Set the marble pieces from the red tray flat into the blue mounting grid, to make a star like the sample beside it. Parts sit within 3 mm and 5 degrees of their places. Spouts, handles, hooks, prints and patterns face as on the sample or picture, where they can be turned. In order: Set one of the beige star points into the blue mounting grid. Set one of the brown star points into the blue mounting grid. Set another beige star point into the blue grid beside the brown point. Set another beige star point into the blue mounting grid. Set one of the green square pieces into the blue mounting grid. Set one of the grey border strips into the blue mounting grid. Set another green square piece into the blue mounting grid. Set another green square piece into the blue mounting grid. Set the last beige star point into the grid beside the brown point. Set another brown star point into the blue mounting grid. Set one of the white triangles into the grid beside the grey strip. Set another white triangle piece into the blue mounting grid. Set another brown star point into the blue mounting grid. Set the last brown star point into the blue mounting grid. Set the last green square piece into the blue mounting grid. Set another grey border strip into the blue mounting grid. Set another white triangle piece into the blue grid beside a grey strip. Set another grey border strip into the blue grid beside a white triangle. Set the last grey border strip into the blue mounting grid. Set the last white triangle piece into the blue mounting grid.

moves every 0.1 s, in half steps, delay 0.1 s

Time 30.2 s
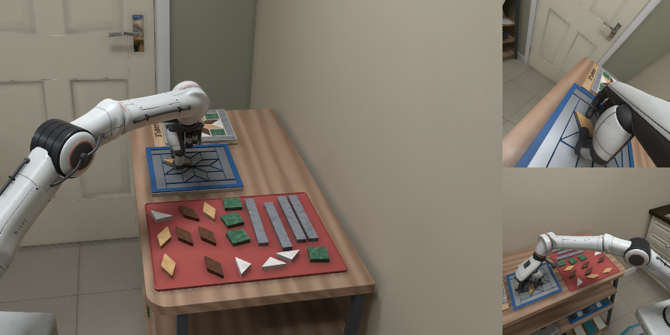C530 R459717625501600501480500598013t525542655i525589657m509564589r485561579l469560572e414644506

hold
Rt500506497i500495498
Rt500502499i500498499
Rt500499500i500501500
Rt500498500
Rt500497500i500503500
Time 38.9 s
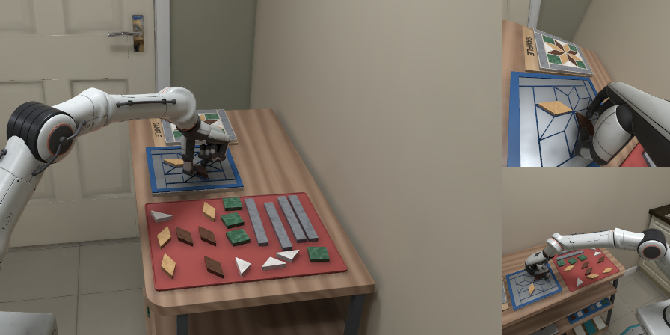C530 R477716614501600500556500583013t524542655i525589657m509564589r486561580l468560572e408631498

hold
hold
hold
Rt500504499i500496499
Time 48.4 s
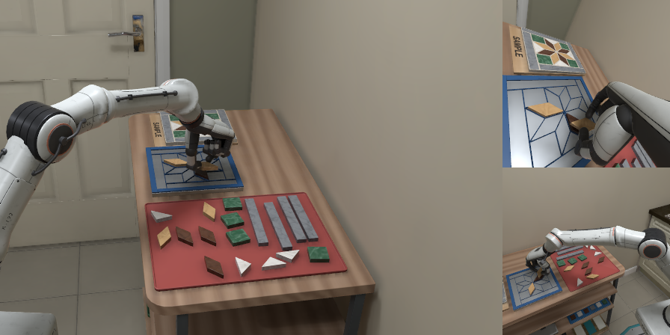C530 R481710615500600499559501581013t525542655i525589657m509564589r486561580l469559572e410634500

R504506527504492498500
R503506515503496500500
R501504506
R500500500
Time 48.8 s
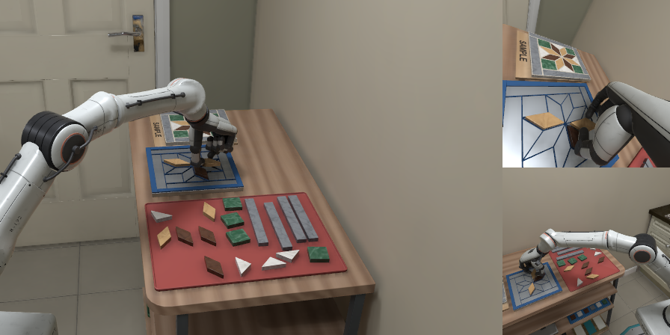C530 R481713621500600500554500584013t525542655i525589657m509564589r486561580l469559572e412639503

hold
hold
hold
R500500500
R500502500
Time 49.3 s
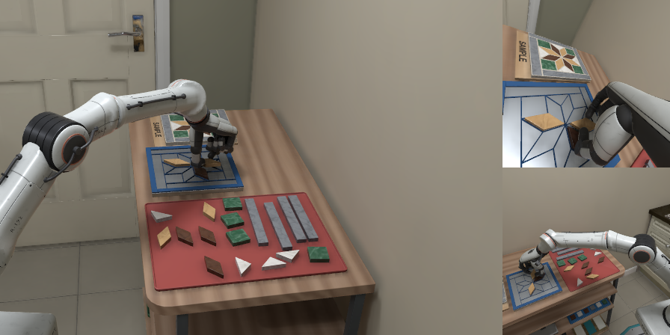C530 R482713621500600500554500584013t525542655i525589657m509564589r486561580l469559572e412639503

R500506497
R500508497
R498508499
R498506499
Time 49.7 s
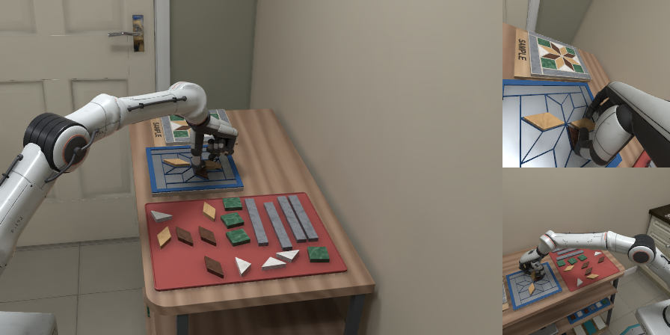C530 R482715622500600500555500584013t525542655i525589657m509564589r486561580l469559572e413639504

R498504499
R498502499
hold
hold
Rt500504498i500497499
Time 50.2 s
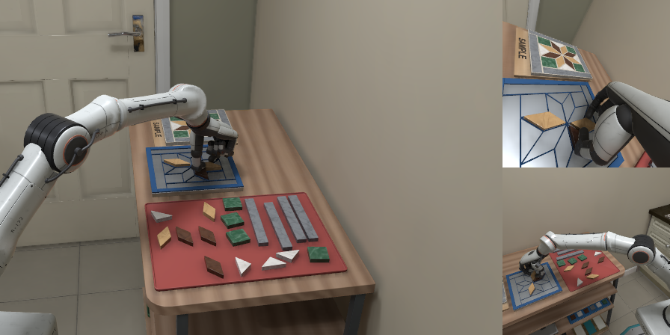C530 R482716622500600500555500584013t525542655i525589657m509564589r486561580l469559572e413639504

Rt501500500i500499500
Rt500499500i500501500
Rt500498500i500502500
Rt500497500i500503499
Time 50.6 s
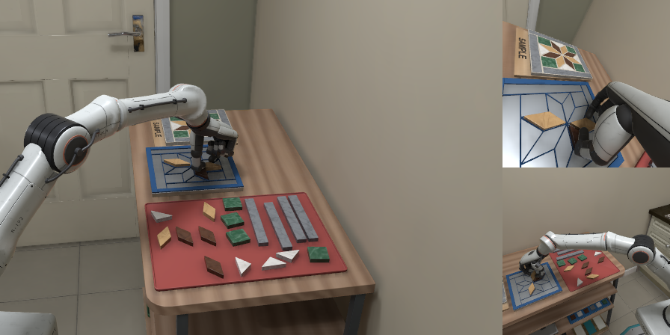C530 R482716622500600500554500584014t525541655i525589657m509564589r486561580l469559572e413640504

Rt500496500i500504500
Rt500496501
hold
Rt500497501
hold
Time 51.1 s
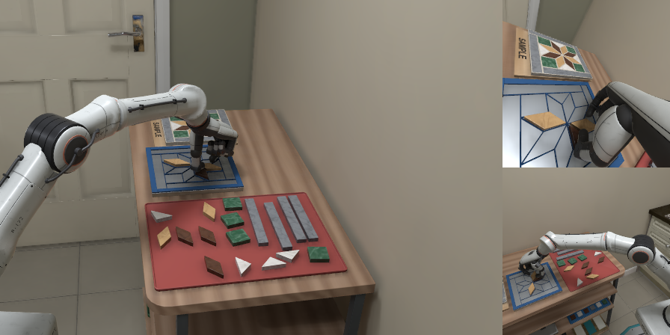C530 R482716622500600500554500584020t525537655i525593657m509564589r486561580l469559572e413640504

R498496496
R498490496
R498482496
R498476493501502498500t500502500m500499506r500497504l501498503
R498476480i499501500m500499508r500496505l501497505
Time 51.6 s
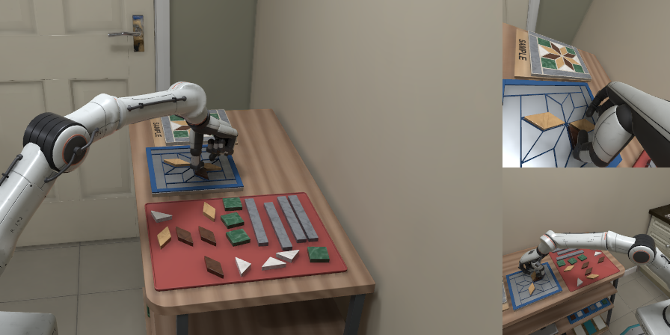C530 R482713621501600501555499583021t525536655i525593657m509563590r486560580l469559573e412638503

R497478466500502500500t499503500m500499508r500497509l501497508
R497482451500504500500m500500509r500499506
R496488432500506500500m500500508
R496492414499508502500m500499507r500500503l501500502
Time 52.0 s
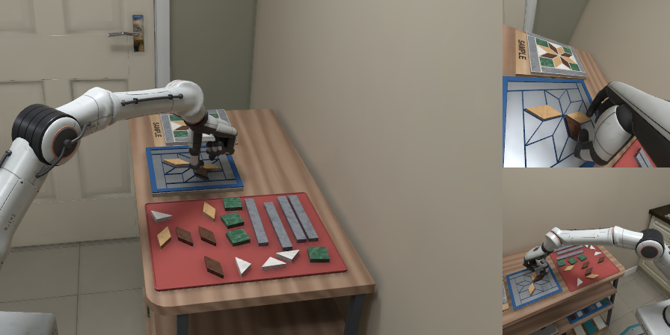C530 R481710611501600501558499582018t524539655i524594657m509562602r486557589l469556581e409629495

R493494404499510502500t500501499m500500503r500500503l500500503
R493496401500510500500m500500502r500500503
R494498397497508500500r500500503l500500502
R494500397497508500500
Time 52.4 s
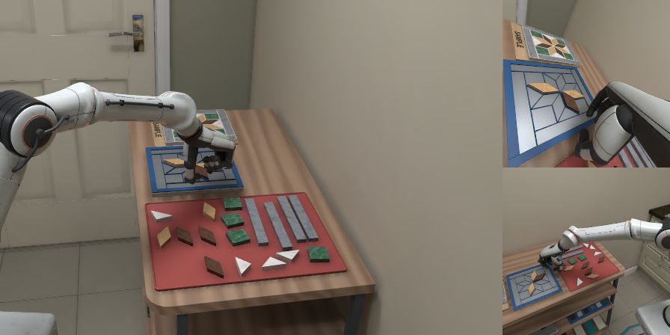C530 R480709589501600502563498577017t524540654i524594657m509562605r486557592l469556584e402617480

R496498398497508500500l501500501
R494498397496508502500
R494498397496510502500
R496502404497508500500
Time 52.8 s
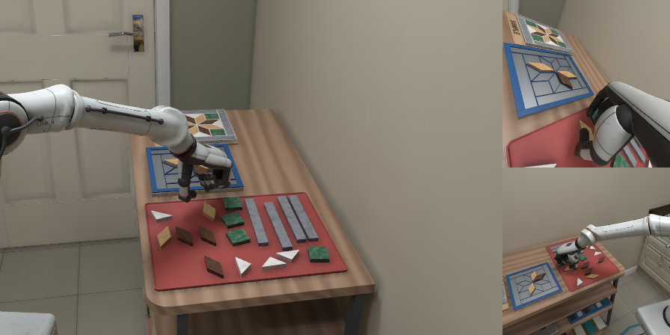C530 R479709567501600501569498573017t524540654i524594657m509562605r486557593l470556584e394610466

R496504417497506500500
R496508432499506502500
R498510449497504500500
R498510465497504500500
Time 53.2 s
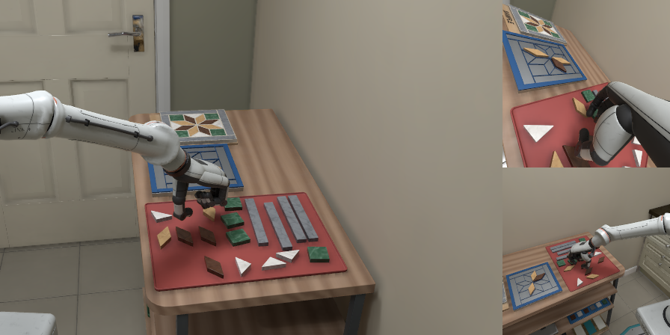C530 R479711552501600502571498570017t524540654i524594657m509562605r486557593l470556584e389608459

R498508477
R499506486
R501504493
hold
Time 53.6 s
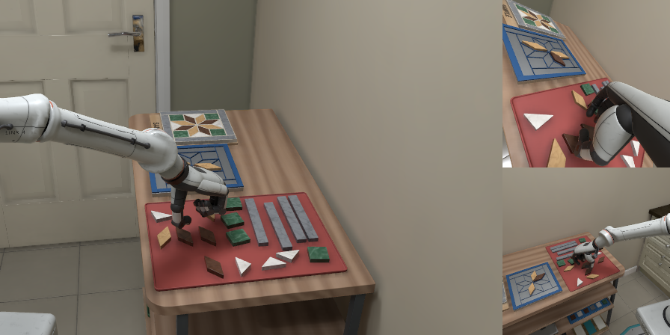C530 R479713548501600501572499569017t524540654i524594657m509562605r486557593l470556584e388607457

R500498497
hold
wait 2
B501504500
B505516500
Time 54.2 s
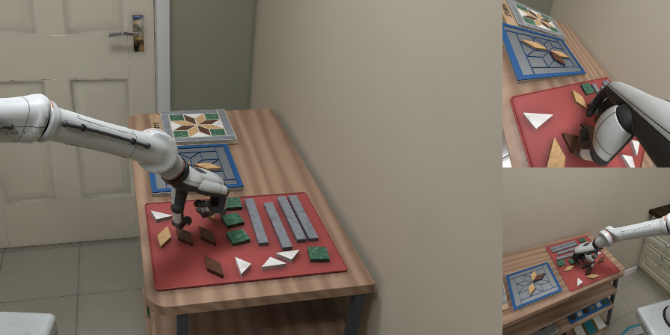C530 R479713548501600501572499569017t524540654i524594657m509562605r486557593l470556584e388607458

B511531500
B514541500
B514540500
B511532500
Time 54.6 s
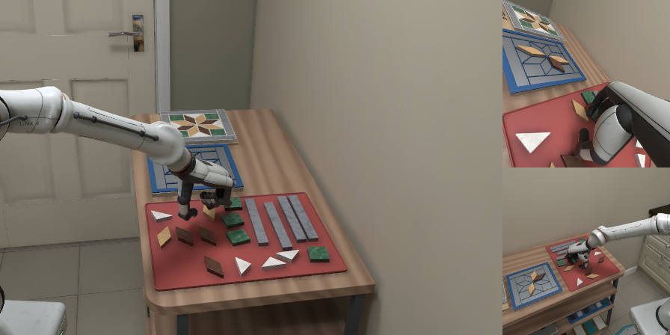C530 R484713562501600501572499569017t524540654i524594657m509562605r486557593l470556584e394607473

B506516500
hold
hold
hold
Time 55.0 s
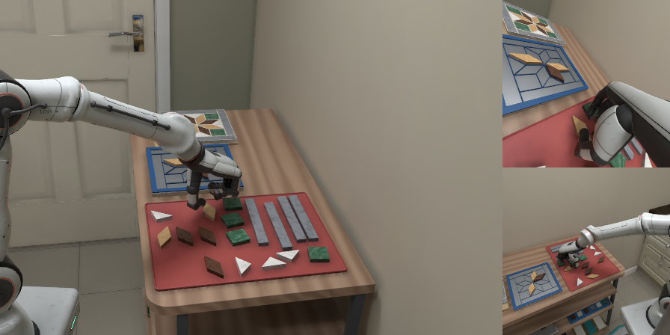C530 R486713568501600500572499569017t524540654i524594657m509562605r486557593l470556584e395607477

hold
hold
hold
hold
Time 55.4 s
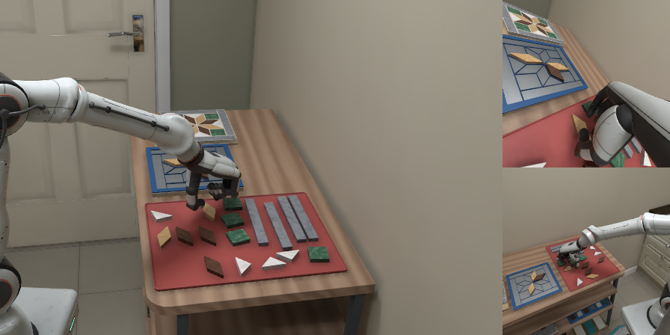C530 R486713568501600501572499569017t524540654i524594657m509562605r486557593l470556585e395607477

R498502499
R498506499
R497514500
R499518502
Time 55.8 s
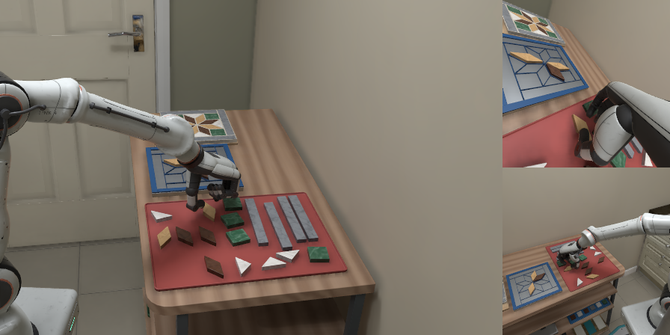C530 R486715568501600501572499569017t524540654i524594657m509562605r486557593l470556584e396607478

R498520499
R500518497
R500512497
R498506499
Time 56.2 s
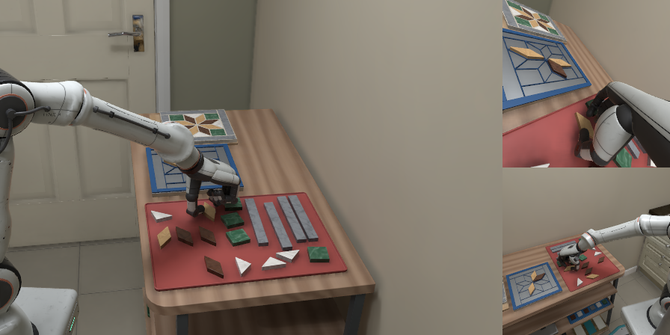C530 R486719568501600500572499569017t524540654i524594657m509562605r486557593l470556584e397608479

R498502499
hold
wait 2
Rt501504500i501495500
hold
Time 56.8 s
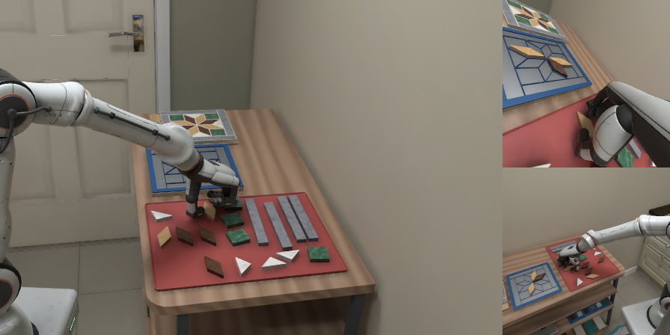C530 R486720569501600501572499569017t524540654i524594657m509562605r486557593l470556584e397608479

Ri501495500
Rt500497500i501495500
Rt500499500i500498499m500500499
Rt500502499i500496498m500500497r500500497l500500497
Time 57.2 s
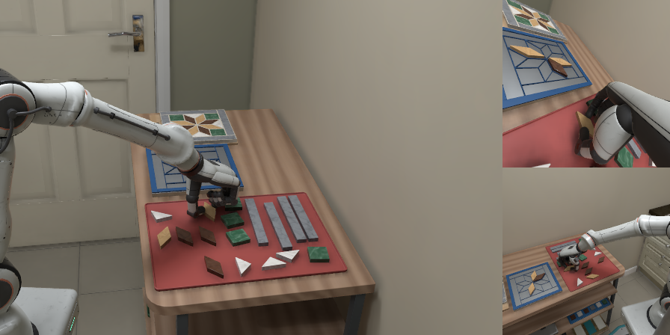C530 R486719569501600501572499569013t524542655i525590657m509562605r486557593l470556584e397608479

Rt500506498i500495497m500499495r500500496l501500496
Rr500500496
Rt501508498i501493498m500500495r500500496l501501496
R500498497500498500500m500500495r500500496
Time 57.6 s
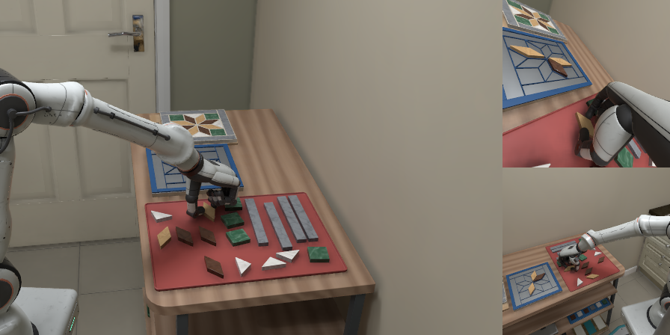C530 R486719569501600501572499569013t524541655i525588656m509561601r486557590l470556581e397608479

R500496497r500501496l501501497
R498490499i501493497m500500496r500501496l500501497
R499480502500502500500m500500496r500501496l500501497
R498466506
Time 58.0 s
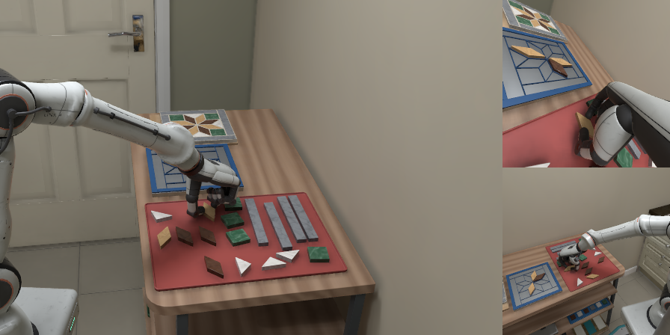C530 R486718569501600500572499569012t524541655i525588657m509562595r486558585l470557576e397607479

R494460516500504500500m500501496r499501496l500501497
R493464531500508500500
R489472551500512500500
R486482571500516500500m500502498r500502499l500501499
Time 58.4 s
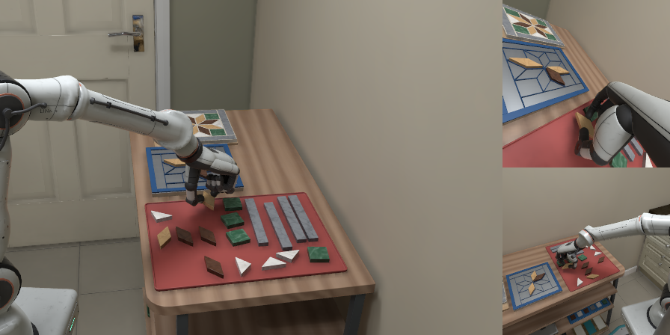C530 R485711574501600500575499566013t524541655i525588657m509563591r486559581l469559573e396608480

R482488588500522500500
R480494597500524500500
R480496603501524498500
R479498604501526498500
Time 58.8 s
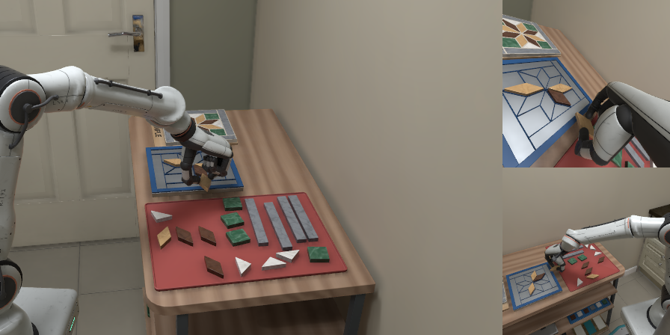C530 R481709591500600500584500554014t524541655i525588657m509564589r486560580l469560573e399610490

R479500604501526498500
R478500606501524498500
R479500599501524498500
R483504584501520498500
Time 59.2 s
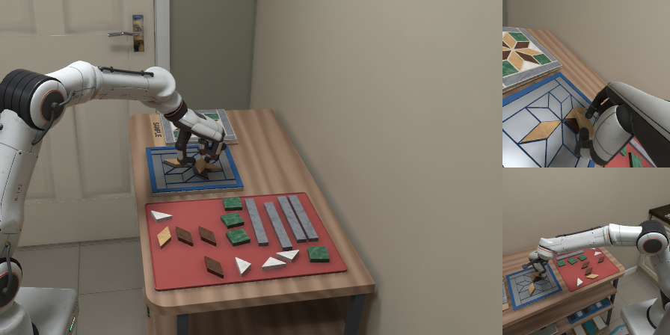C530 R477709615500600500593500536014t524541655i525588657m509564589r486560580l469560573e403619508

R486506571503516500500
R489508551503512500500
R493508533501508498500
R494508521501504498500
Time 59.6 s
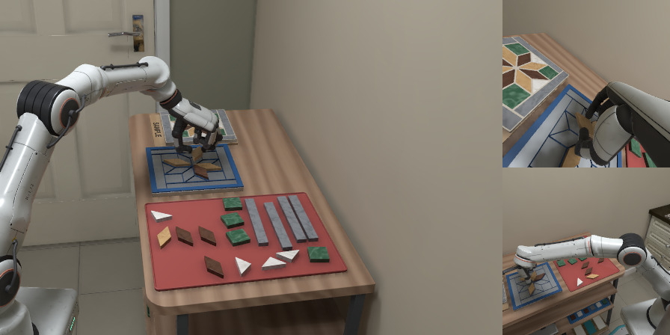C530 R473711632501600500597499522014t524541655i525588657m509564589r486560580l469560573e405632525

R497506510
R499502504
R500500500502500501500
hold
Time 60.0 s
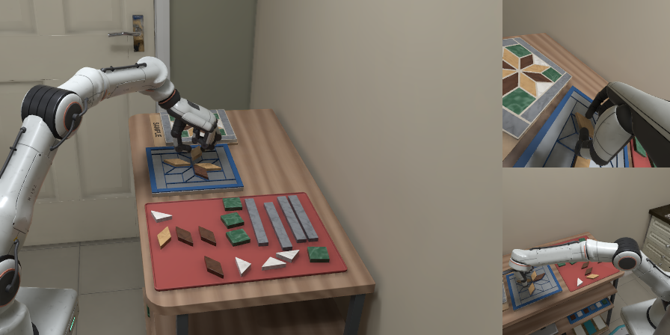C530 R473713635501600501598499521014t524541655i525588657m509564589r486560580l469560573e405634526

hold
Rt500508497r499501499
hold
hold
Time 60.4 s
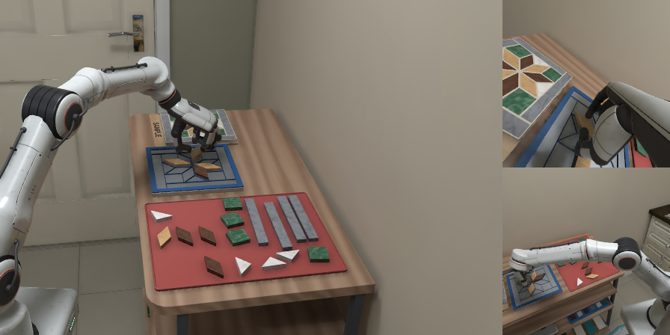C530 R473713635501600501598499521014t524541655i525588657m509564589r486561580l469560573e405634526

R500502500
R501506498500502500500
R501510498
R500510497
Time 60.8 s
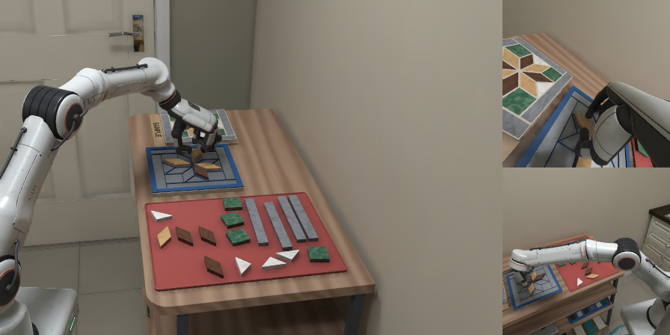C530 R473714635500600501598499520014t524542655i525588657m509564589r485561579l469560572e405634527

R498510499
R498506499
R498504499
R500502497
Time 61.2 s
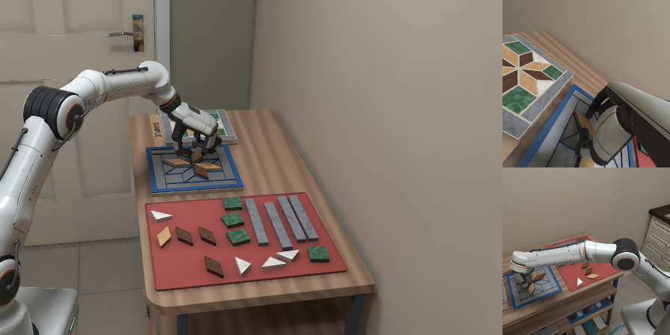C530 R473716635500600501598499520014t524542655i525588657m509564589r485561579l469560572e405635527

hold
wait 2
Rt500504498i501496498
Rt499500500i500499500
Rt500499500i500501500
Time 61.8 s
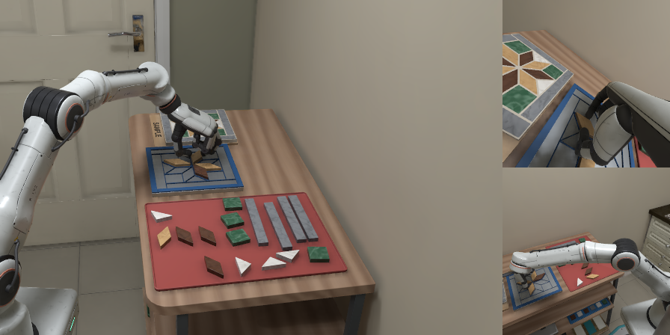C530 R473716635501600501598499520014t524541655i525588657m509564589r485561579l469560572e405635527

Rt500498500i500502500
Rt500497500i500503500
Rt500496500i499506500m500499503r500499502l500499502
Rt500499500i499504500m500498509r500498506l501497504
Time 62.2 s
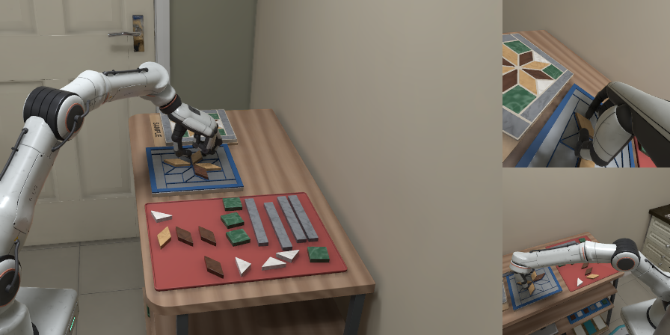C530 R473716635500600501598499520017t524539655i525591657m509564589r485561579l469560572e405635527

Rm500497511r500498505l501497508
Rm500498510r500498509l501499504
Rt500501499m500500507l500500502
R498496499m500501505r500499507l501500502
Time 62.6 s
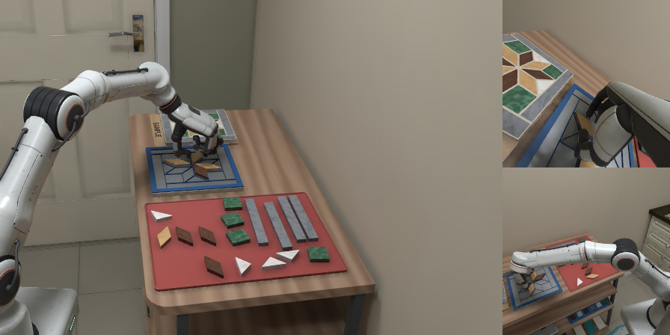C530 R473716635500600501598499520018t524538655i524594657m509561601r486558588l469557579e405635527

R498488499r500500503
R499482494i500500499r500500503l501500502
R500478490l500500502
R505478481500498500500l500500502
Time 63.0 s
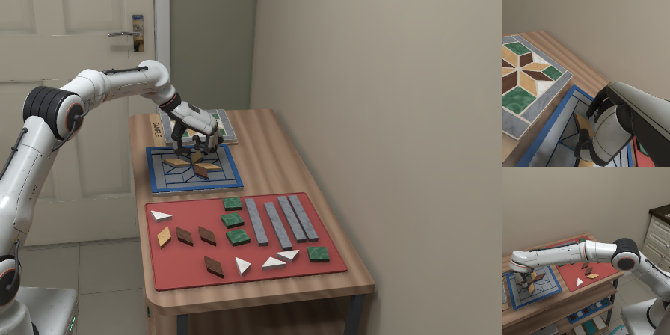C530 R473714635501600501598499520018t524539654i524594657m509562605r486557593l469557581e405634526

R511478468500496500500l500500502
R519484448500494500500l501500502
R526488428500494500500
R530492413500494500500l501499501
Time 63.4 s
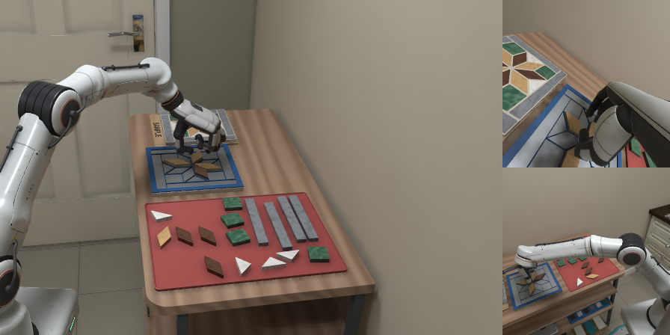C530 R477711626501600501597499524018t524539654i524594656m509562605r486557594l470556584e405626517

R533494403500492500500
R535498397500490500500
R538498394500490500500
R537498395499490502500
